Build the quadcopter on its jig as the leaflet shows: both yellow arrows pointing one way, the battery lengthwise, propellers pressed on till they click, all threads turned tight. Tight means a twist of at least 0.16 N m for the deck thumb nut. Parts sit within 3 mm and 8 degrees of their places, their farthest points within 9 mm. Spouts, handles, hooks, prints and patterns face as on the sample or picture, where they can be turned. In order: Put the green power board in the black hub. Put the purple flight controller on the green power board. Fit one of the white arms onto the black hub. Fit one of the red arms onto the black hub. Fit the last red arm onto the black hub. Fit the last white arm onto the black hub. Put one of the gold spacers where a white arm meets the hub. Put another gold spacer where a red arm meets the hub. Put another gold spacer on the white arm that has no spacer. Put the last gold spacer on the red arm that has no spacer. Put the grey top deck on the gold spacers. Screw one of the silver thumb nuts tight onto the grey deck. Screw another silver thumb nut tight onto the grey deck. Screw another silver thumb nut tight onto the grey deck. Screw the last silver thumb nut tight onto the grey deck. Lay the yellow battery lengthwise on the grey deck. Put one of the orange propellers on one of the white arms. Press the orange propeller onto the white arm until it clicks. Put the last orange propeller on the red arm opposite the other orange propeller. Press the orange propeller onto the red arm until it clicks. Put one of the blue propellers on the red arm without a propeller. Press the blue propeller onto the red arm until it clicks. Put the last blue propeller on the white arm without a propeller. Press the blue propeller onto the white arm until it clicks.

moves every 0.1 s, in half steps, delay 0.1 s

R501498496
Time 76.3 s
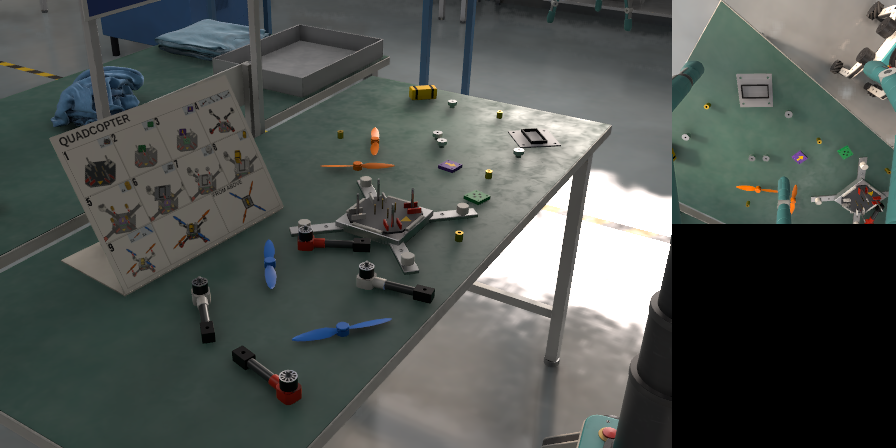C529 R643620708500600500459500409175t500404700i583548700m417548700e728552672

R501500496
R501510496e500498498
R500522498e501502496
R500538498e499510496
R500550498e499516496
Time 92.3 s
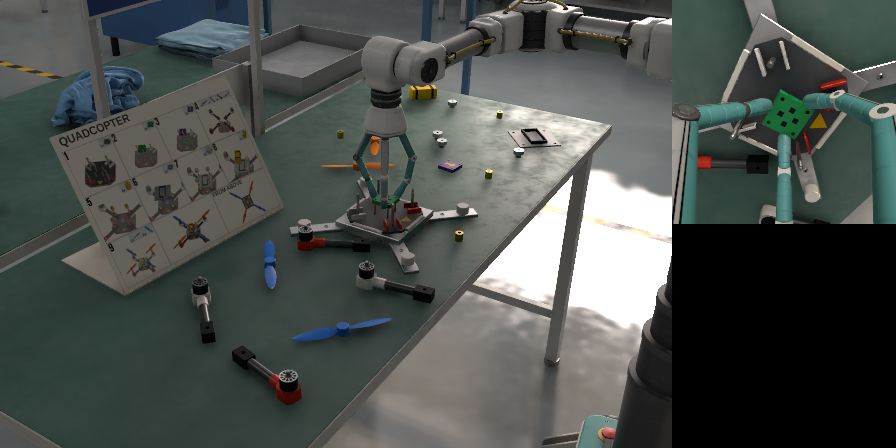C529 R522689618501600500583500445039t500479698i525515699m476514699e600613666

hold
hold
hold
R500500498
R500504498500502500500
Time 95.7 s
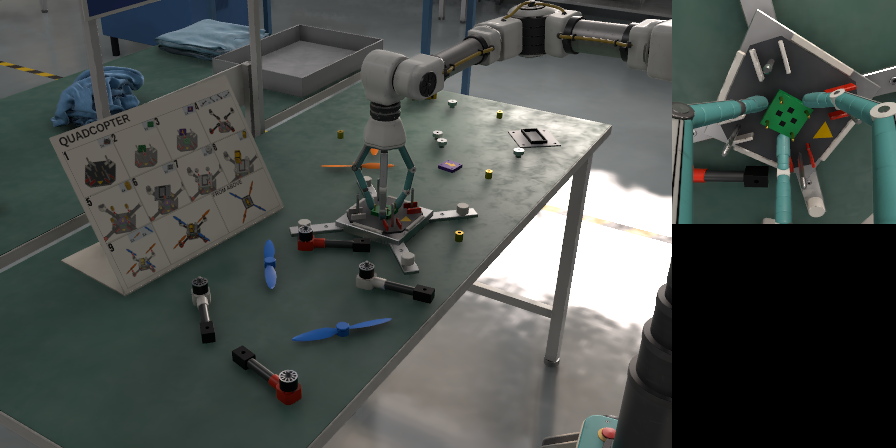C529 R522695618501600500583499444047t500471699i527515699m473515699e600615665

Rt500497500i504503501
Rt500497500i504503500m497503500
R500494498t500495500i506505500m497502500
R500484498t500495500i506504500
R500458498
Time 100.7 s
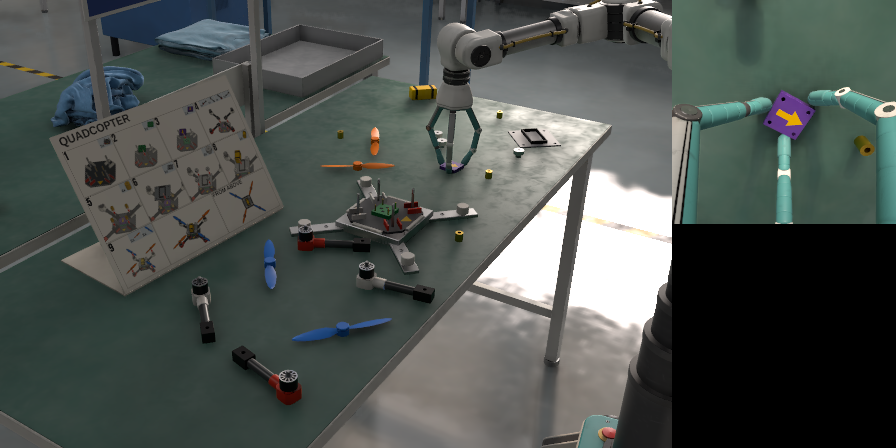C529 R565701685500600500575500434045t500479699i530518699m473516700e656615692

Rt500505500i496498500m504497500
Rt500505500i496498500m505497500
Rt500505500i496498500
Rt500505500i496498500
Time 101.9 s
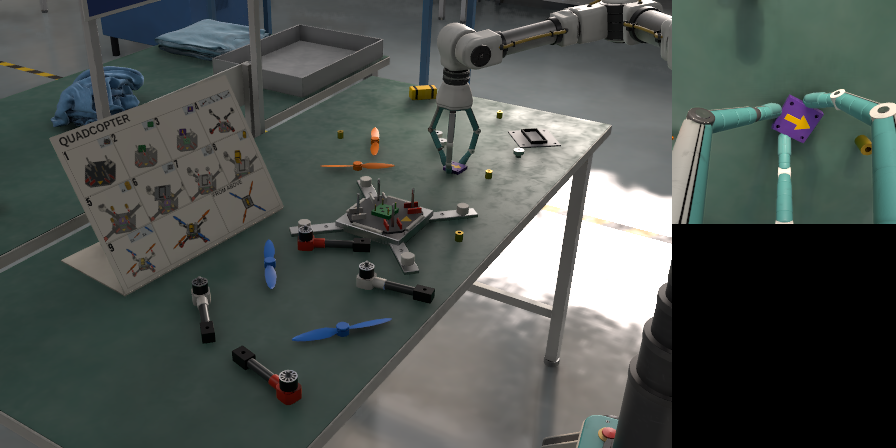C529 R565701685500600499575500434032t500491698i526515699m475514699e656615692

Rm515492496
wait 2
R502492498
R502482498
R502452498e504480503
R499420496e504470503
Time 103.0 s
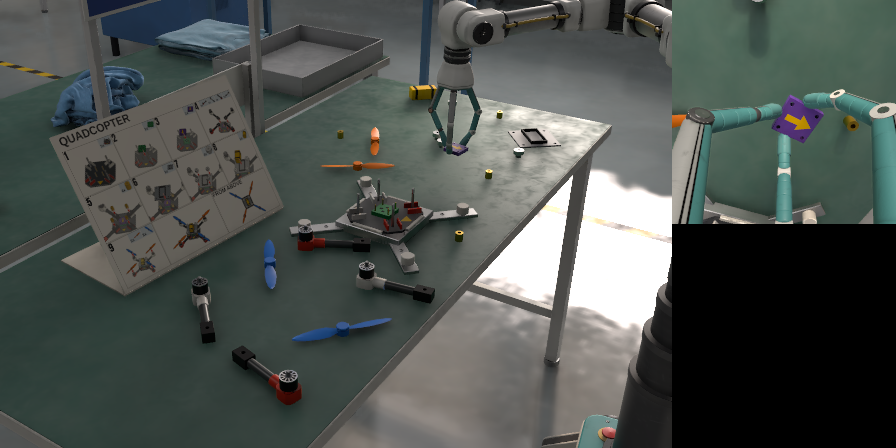C529 R563686684499600500575501434031t500491698i526515699m476514699e656610692

R419454379500492498500
R411476367500492500500
R408490363500492500500e385494464
R406496362500494500500t500508497i485494496m516494496e383494456
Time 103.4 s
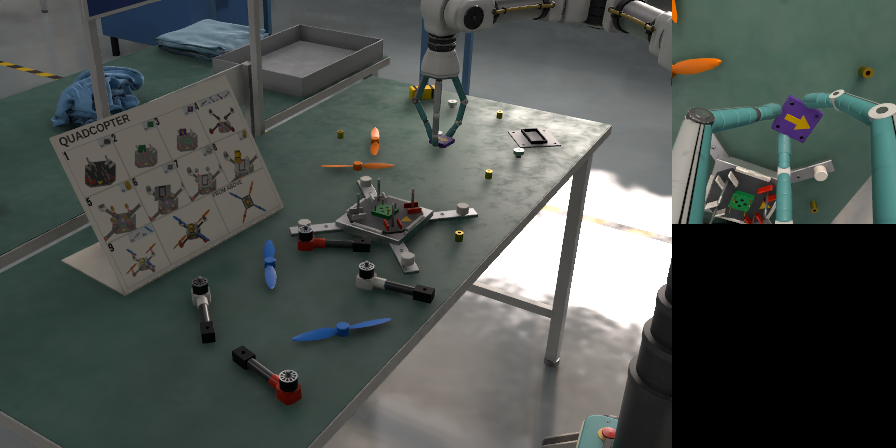C529 R552676666500600500578500437031t500491698i526515699m476514699e641607689

R406498362500494500500e380496447
R408498361500492500500e382500439
R408498363500492502500e383502431
R409498365500492502500e387502424
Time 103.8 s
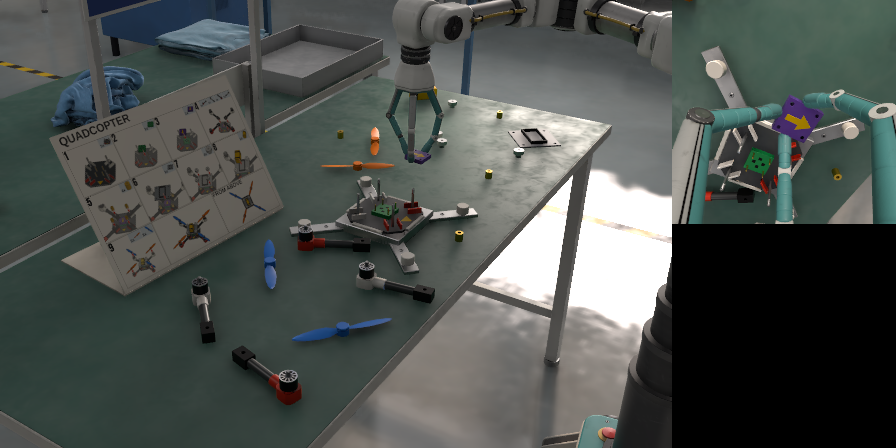C529 R536676644501600500580500440031t500491698i526515699m476515699e620606680

R421504380500494502500e403504427
R435514401
R458534434500496502500
R479550465
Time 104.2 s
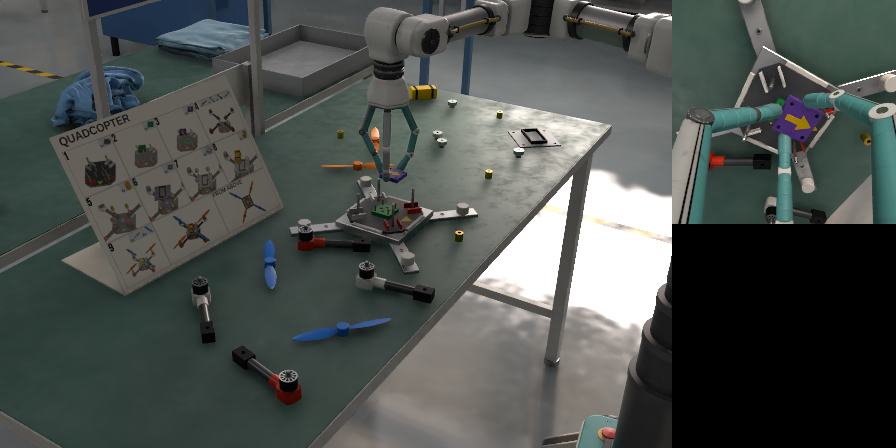C529 R522677624500600500582500443031t500491698i526515699m476515699e603606668

R493550486t500507498i484495496
R499536496
R500518498
hold
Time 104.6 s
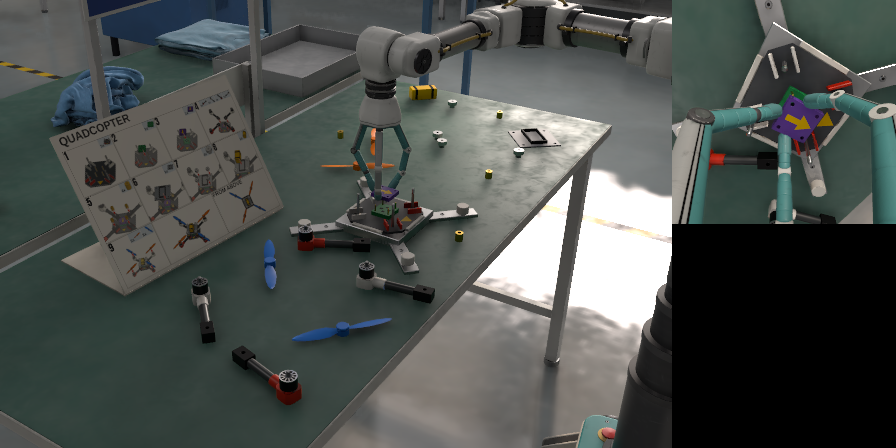C529 R519685619500600500583500444031t500492698i525515699m476515699e599610665

hold
hold
R502500498498500498500
R502502498496500497500
R502508498497500495500
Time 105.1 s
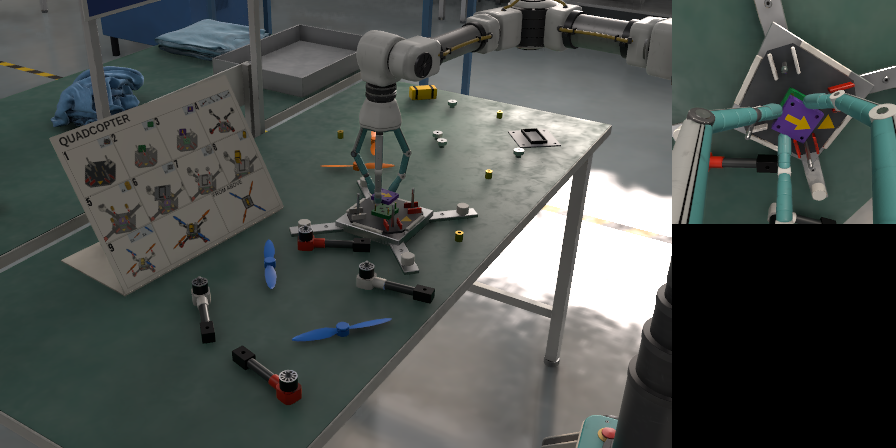C529 R519686619500600500583500444031t500492698i525515699m476515699e599611665

R502514498
R500518498498500498500t500506498m517495496
R500518498
R500512498
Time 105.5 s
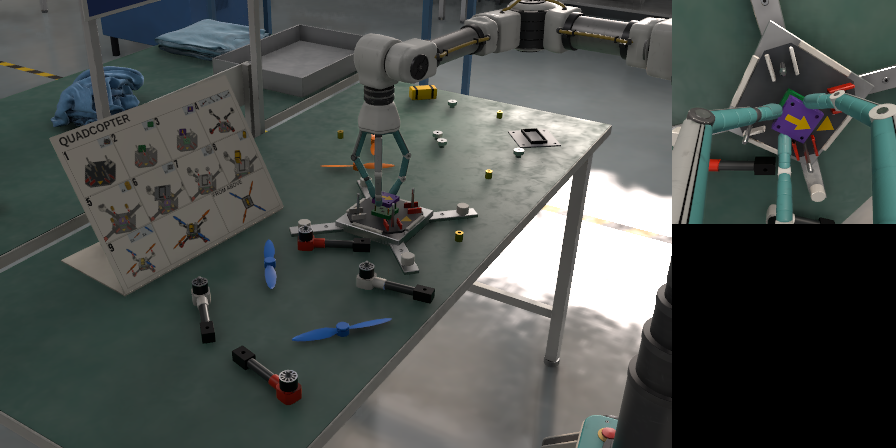C529 R519688619502600498583497444032t500492698i525515699m476515699e599612665

hold
hold
hold
R501500496
R500504498500502500500
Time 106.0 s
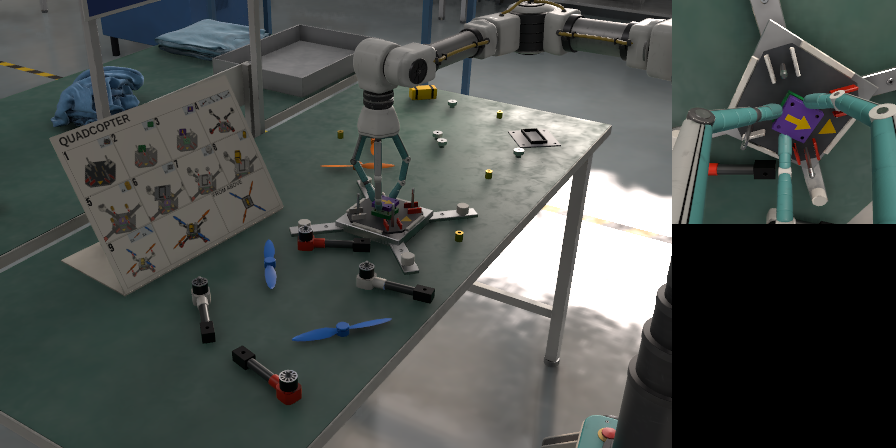C529 R519690619502600498583497444032t500492698i525515699m476515699e599613664

R500508498
R502510498
R503508496
R503506496
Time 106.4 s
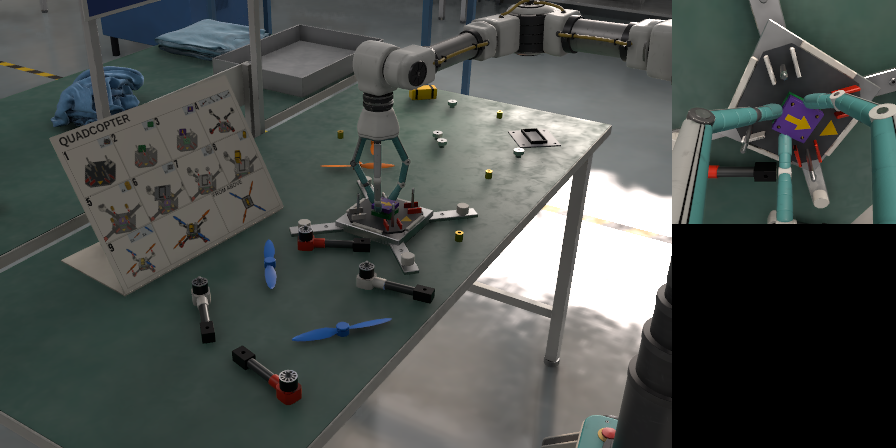C529 R519692620502600498583497444032t500492698i525515699m476515699e599614664

hold
R500500498
hold
Rt500505499
hold
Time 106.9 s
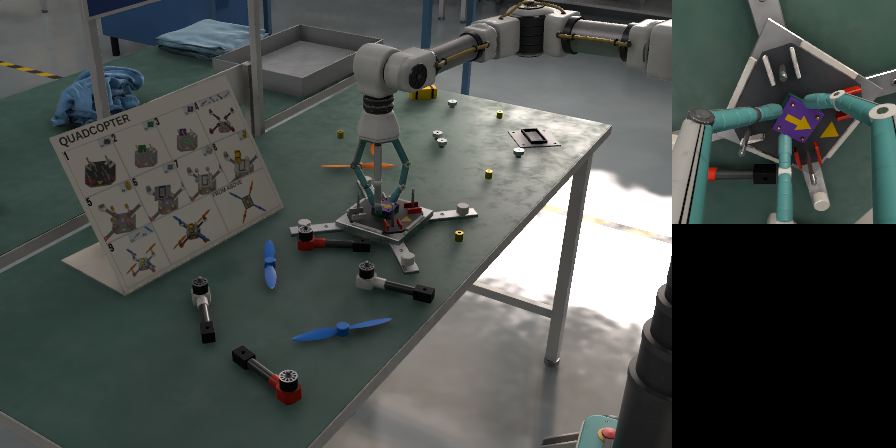C529 R519693619502600498582497444032t500492698i525515699m476515699e599615664

hold
Rt500503499i492498498m509497498
Rt500500499i500500501m500500501
Rt500499500i501500500m499500500
Rt500498500i501501500m499501500
Rt500498500i501501499m499501499
Rt500497500i502501500m498502500
Rt500487501i507504500m493504500
Rt500479501i509505500m491504500
Ri505503500m495502500
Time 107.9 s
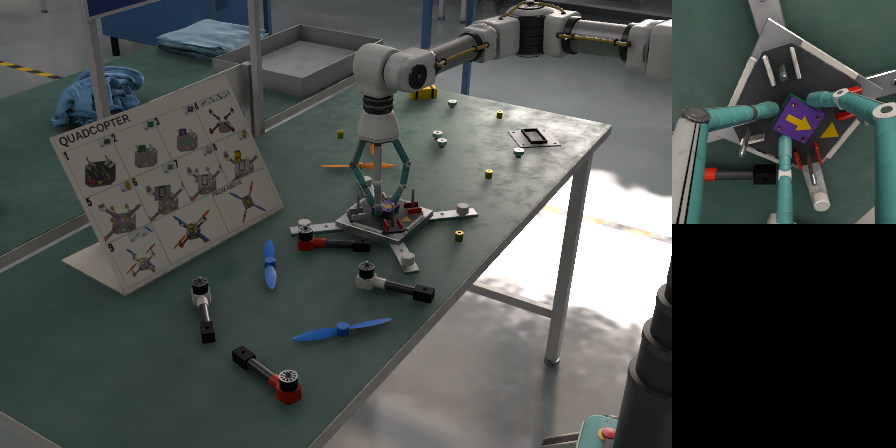C529 R519693619502600498582497444044t500484699i530518700m471518700e599615664

Ri501500500m499500500
Rt500498500i498498500m502498500
Rt500499500i497498500m503498500
Ri496498500m504497500
Ri496498500
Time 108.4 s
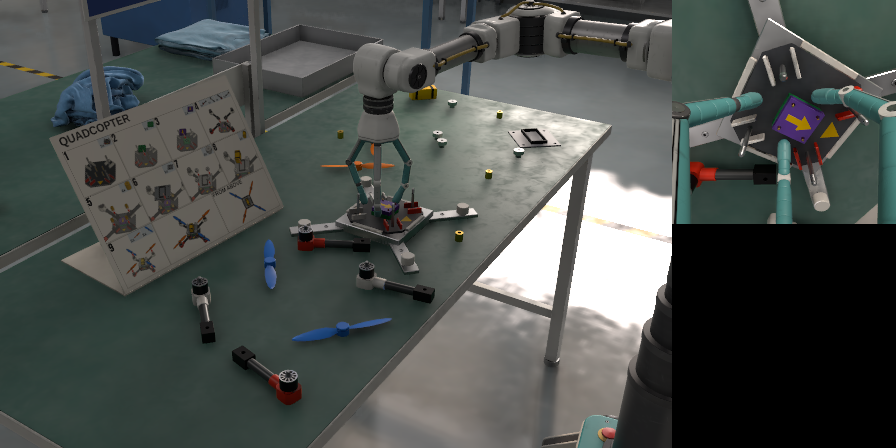C529 R519693619502600498582497444060t500467700i534519699m467519700e599615664

Ri497498500m502499500
hold
Ri499499500
R500490498
R500480498
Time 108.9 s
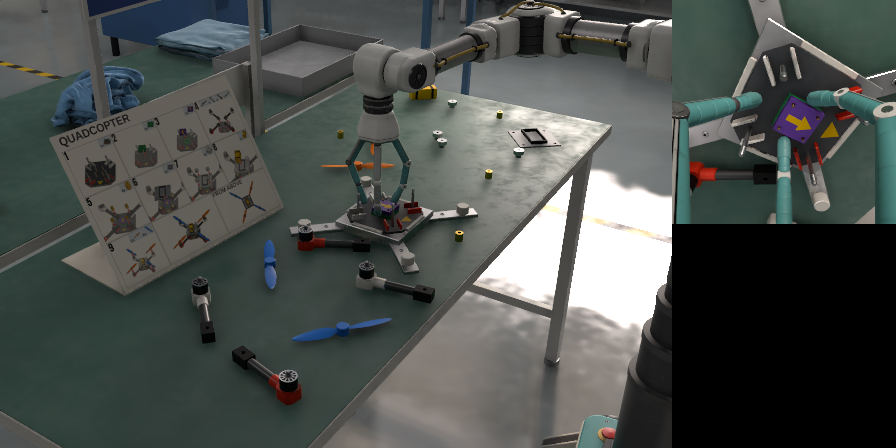C529 R519693619502600498582497444055t500467700i530517700m470517700e599615664

R501454496500504498500e498474500
R501428496500510498500e498460500
R498408498502528498500
R496406497502548498500
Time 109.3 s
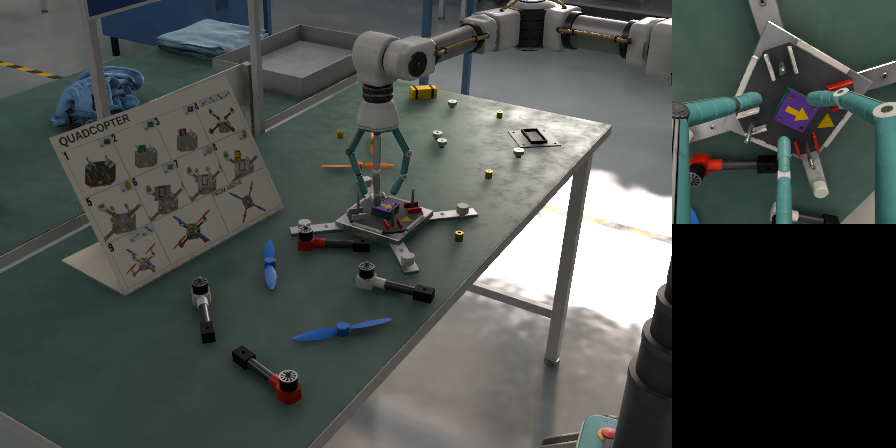C529 R519685619503600498581496441055t500467700i529517700m470517700e599611664

R494424499502572498500
R492448498502592498500
R490472500504602499500e493484493
R490486500504606499500e493488493
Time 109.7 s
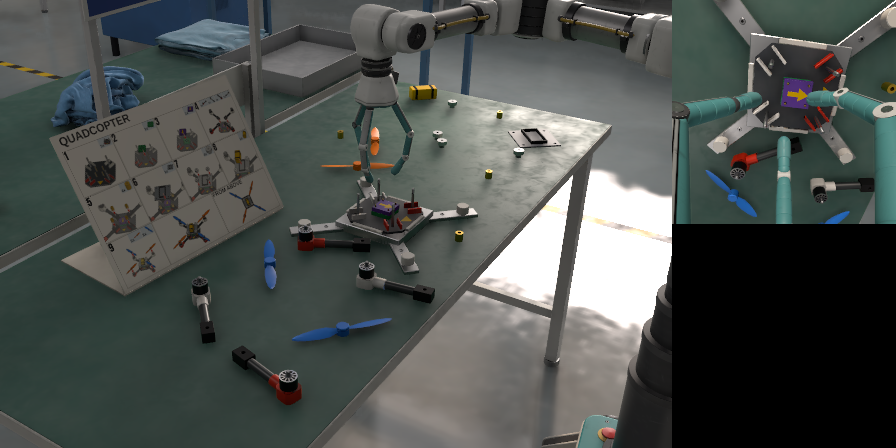C529 R518674620502600498550497413055t500467700i529517700m470517700e598605664

R490494500504608501500e495490495
R490498500502608500500e495496495
R490498500502610500500e495496495
R490498500502610500500
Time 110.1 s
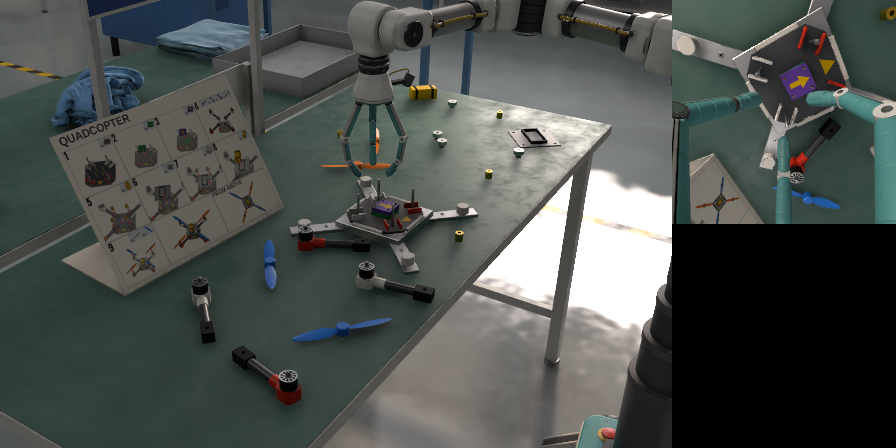C529 R516673620501600499491499400055t500467700i529517700m470517700e597603663

R490498500502608500500
R490498500502608500500
R490498500502608500500e493496493
R490498498502608500500e493494493
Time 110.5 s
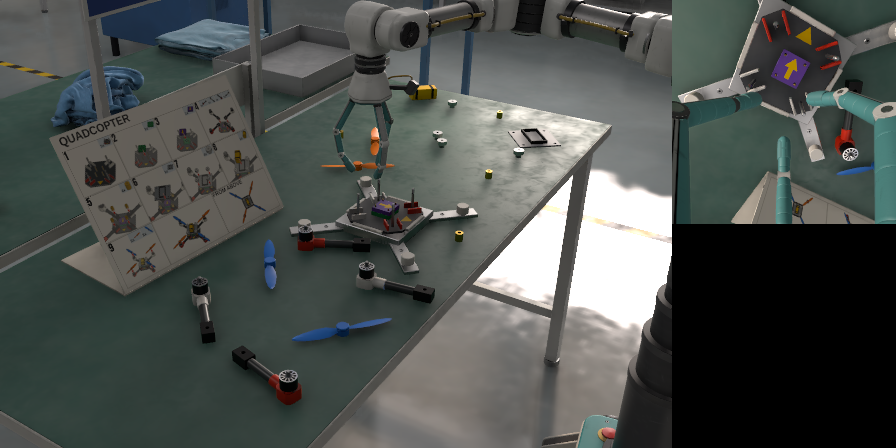C529 R514673621501600499434500425055t500467700i529517700m470517700e597603662

R490496498502608500500e495490493
R492498500502608500500
R492498500502600500500
R494498501502586500500
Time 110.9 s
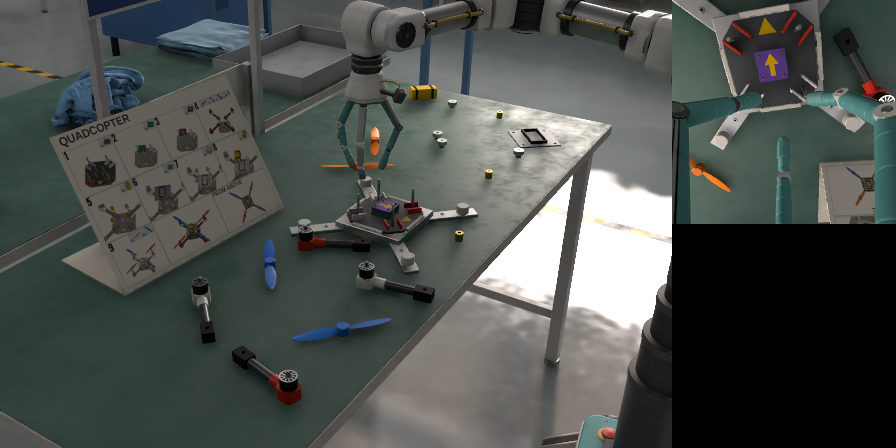C529 R512673621500600500403500476055t500467700i529517700m470517700e596601661

R496498499500560500500
R498498498500536500500
hold
hold
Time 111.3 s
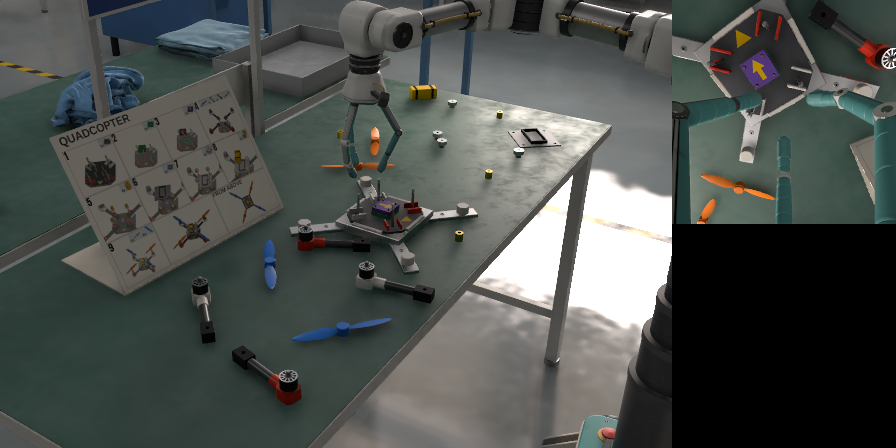C529 R512673621500600500401500510055t500467700i529517700m470517700e595601660

R500496498
hold
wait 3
B504505504
B510515511
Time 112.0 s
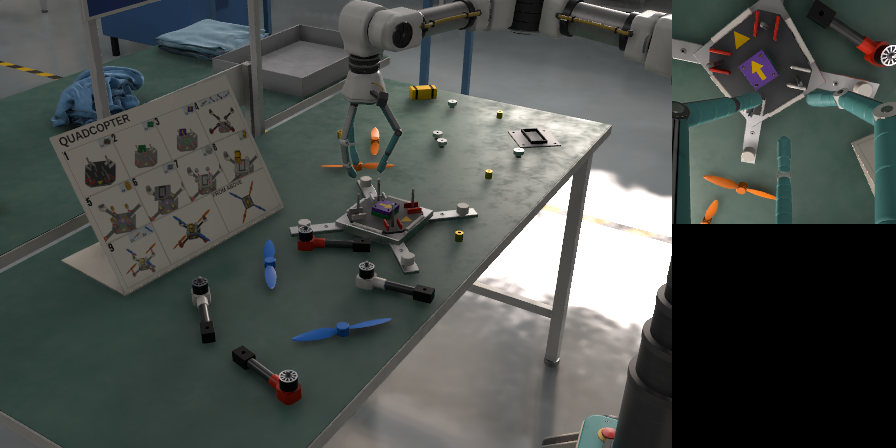C529 R511673621500600500401500511055t500467700i529517700m470517700e595601660

B518526519
B524536526
B529544532
R498498489 B533550536
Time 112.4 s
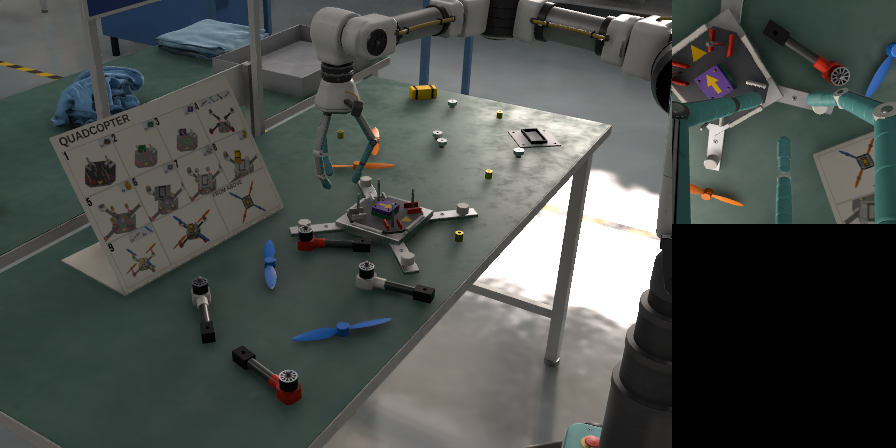C529 R495673605500600499400500505055t500467700i529517700m470517700e579601650

B536554539
B537555541
B536553541
B534550538
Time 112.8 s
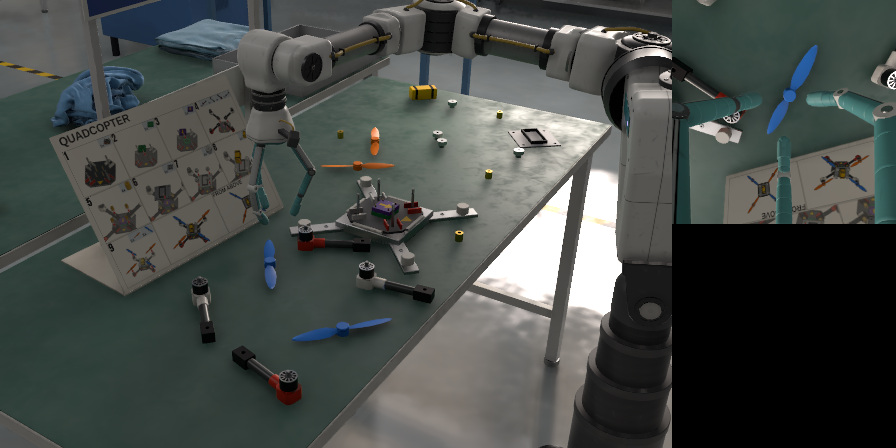C529 R466673570501600500400501493055t500467700i529517700m470517700e545601625

B530545534
B526538529
B520529523
B513519515
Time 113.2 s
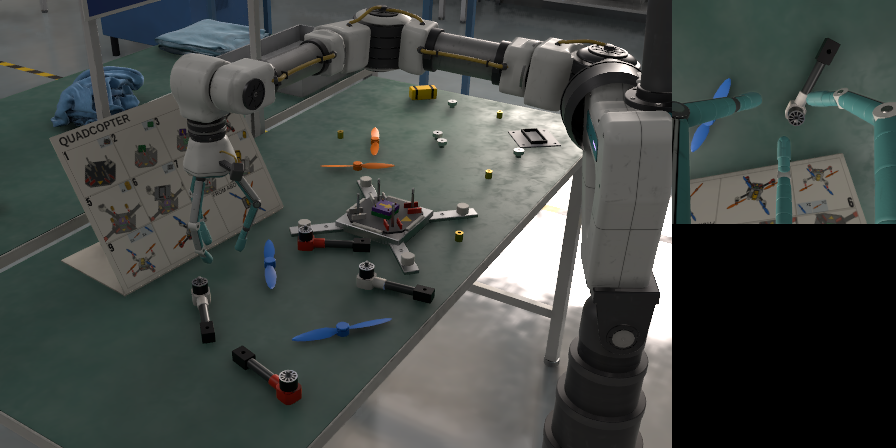C529 R447673539501600500401501484055t500467700i529517700m470517700e519601602

B506508507
hold
hold
hold
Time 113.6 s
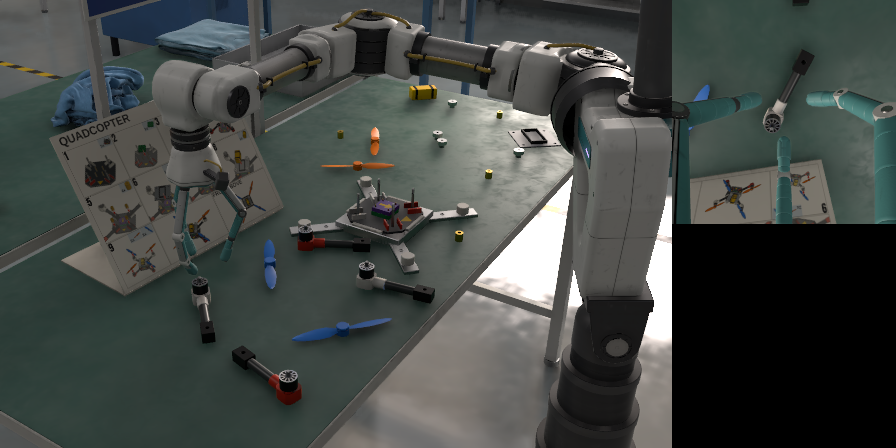C529 R443673534500600500402500482055t500467700i529517700m470517700e512601596

hold
hold
hold
hold
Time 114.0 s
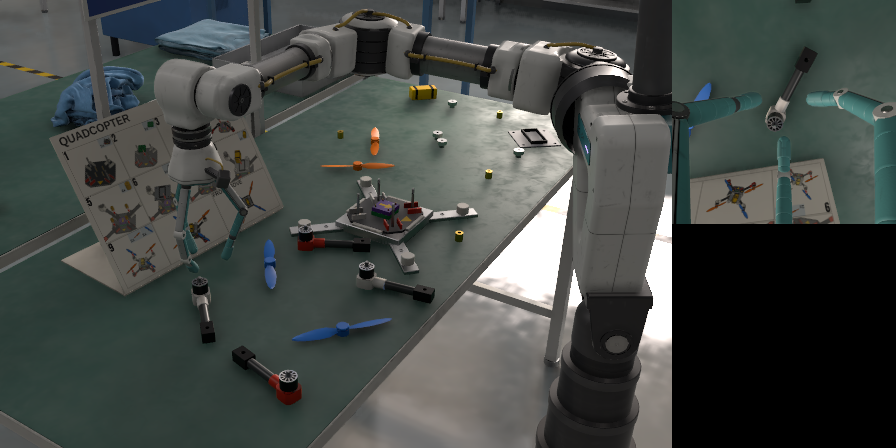C529 R443673535500600500402500482055t500467700i529517700m470517700e512601596

hold
hold
R493504494500494500500t500502500i498499500m502499500
R486512489500490500500t500505500i496498500m505497500
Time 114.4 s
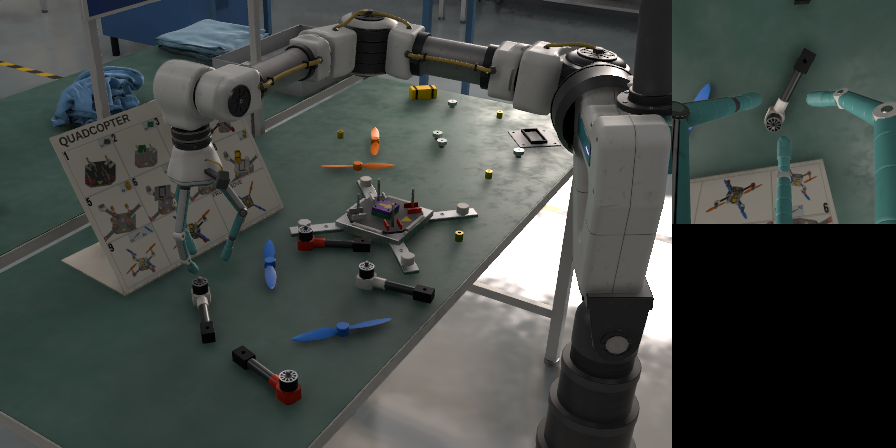C529 R443673534500600500402500482055t500467700i529517700m470517700e512601595

R484532489500488500500t500505500i496498500
R488550489t500505500i496498500m505497500
R495564495i497498499m503498499
R498570498500498502500t500507499i492495498m509495498
